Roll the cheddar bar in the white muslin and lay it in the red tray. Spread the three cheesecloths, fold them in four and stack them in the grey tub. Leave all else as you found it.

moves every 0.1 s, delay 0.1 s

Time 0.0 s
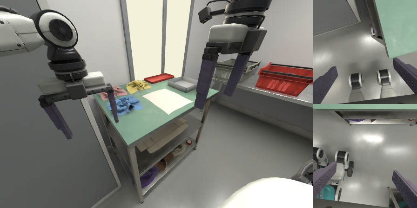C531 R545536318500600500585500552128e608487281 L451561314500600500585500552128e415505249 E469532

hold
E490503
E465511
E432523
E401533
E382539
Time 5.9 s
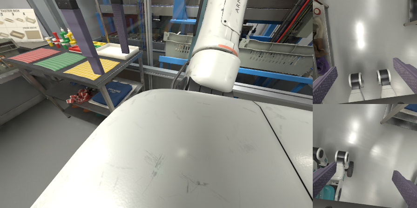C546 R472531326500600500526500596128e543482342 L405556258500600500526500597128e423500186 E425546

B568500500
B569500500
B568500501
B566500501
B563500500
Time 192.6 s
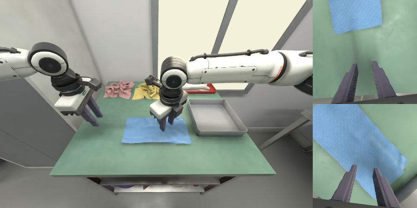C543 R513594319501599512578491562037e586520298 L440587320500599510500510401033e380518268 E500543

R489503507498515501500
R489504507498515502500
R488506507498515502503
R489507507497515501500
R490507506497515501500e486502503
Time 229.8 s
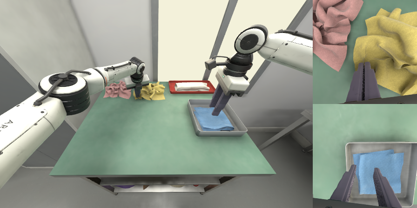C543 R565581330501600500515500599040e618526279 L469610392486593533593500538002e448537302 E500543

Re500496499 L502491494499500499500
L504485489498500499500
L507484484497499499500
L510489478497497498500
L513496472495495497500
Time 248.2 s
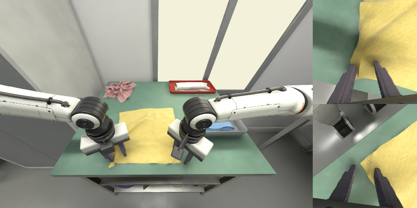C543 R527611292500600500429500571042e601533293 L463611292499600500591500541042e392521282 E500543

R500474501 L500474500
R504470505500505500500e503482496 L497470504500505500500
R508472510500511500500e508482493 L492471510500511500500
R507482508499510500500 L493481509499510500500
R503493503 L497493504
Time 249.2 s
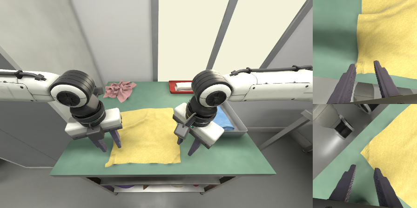C543 R530596295500600500438500579042e604525290 L460596296500600500596500529042e389515277 E500543

R497499508500505500500 L499500514500508500500e503498502
R496499511500507500500 L498500519500511500497
R495498514500509500500 L498500523500514500500
R494498516500510500500 L497500526500516500500
R493498516501510500500 L498500528501518500500
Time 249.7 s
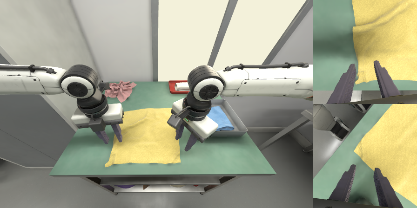C543 R527595301500600499449501586042e601525292 L459596305500600500600500509042e391516279 E500543

R493498516501510500500 L498500528501518500500
R494498517500511500500 L498500527500517501500
R494498517500511500500 L499500527500517501497
R494498517500510500500 L500500527501518500500e510500508
R493498516501510500500 L500500526501518500500
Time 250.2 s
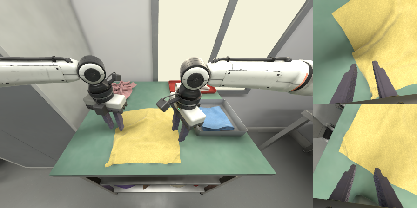C543 R524594309500600499465501594042e597525294 L458596319499600499598501479036e394518283 E500543

R493498516501511500500 L500501527501517500500
R493498517500511500500 L500503527501517500497
R493498517500510500500 L501506528500518500500
R493498516501510500500 L502508528500518500500
R495498515501510500500e491496503 L501511526501517500500
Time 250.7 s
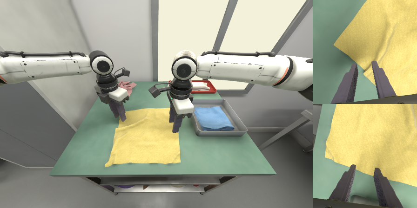C543 R520593318500600499485501599042e592524296 L459598334500600500585500448033e400520288 E500543

R495498513500509500497e493496502 L500513524501517500497
R496499510500506500497e494498502 L500515520501515500500
R497499507500504500497 L501516516501512500500
R498499504501503500497 L500517511501507500500
L499518507500503500500
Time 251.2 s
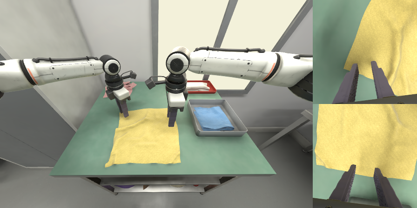C543 R518592325501600500500500600039e587523298 L459606346500600500566500425030e408527294 E500543

L498514504
L499509502
L499504504
L498501506
L497501508
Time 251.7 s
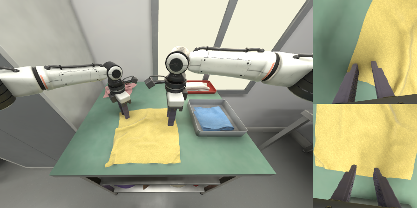C543 R518592325501600500500500600039e587523298 L458611348500600500565500424030e408529294 E500543

L497501510
L497500511e506498502
L497500510
L499497507
L500493503500500500503
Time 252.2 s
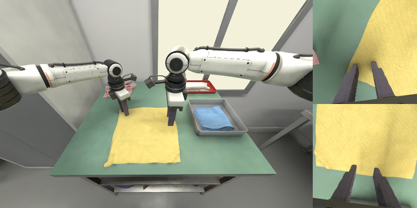C543 R518592325500600500500500600039e587523298 L457611354500600500565500424030e412529296 E500543

L500489500501502500500
L500487497501506500506
L500484493500510500500
L501481489500513500500
L502482485500515500500
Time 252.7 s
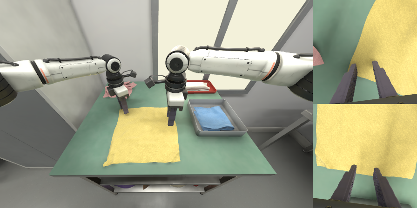C543 R518592325500600500500500600039e587523298 L457604352500600500556501417036e409526294 E500543

L502484483499516500500
L502486481499516500500
L503487479500515500503e489490492
L503489476500515500500e489490492
L504490474499515500504
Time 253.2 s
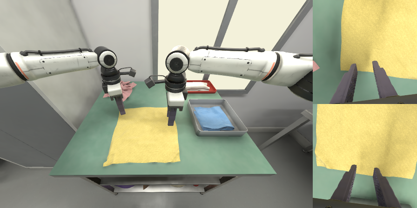C543 R518592325500600500500500600039e588523298 L458596342500600501530501404036e403521290 E500543

L504492471499515500500
L505494469499515500500
L504496473499513500500
L503498479499510500500
L502500488
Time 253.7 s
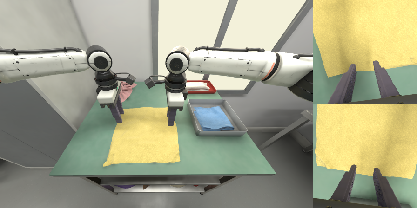C543 R518592325500600500500500600039e588523298 L460593327500600501503501400040e397520286 E500543

L501500496500501500500
L500500499
L500500500
R500501500 L500501500
R500510502500499500500 L499510500
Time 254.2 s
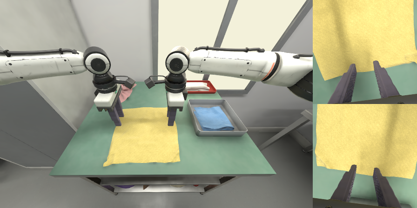C543 R518592325500600500500500600039e587523298 L461593325500600501501501400040e397520286 E500543

R500521503499498500500 L497520499500499500500e498507500
R500526503499498500500 L496526499500498500500e498508500
R500527503500498500500 L497527499500498500500e499509501
R500527502 L499527499500498500500
R500527500 L500527499
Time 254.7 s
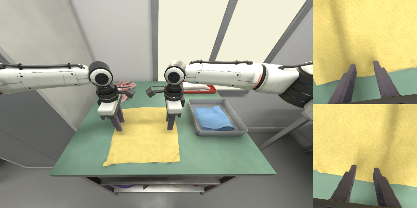C543 R518604326501600500497501600039e587529299 L460604324500600500503500400040e396523286 E500543

R500521500 L500521500500500500500
R500512500 L500512500
R500505500 L500505500
hold
hold
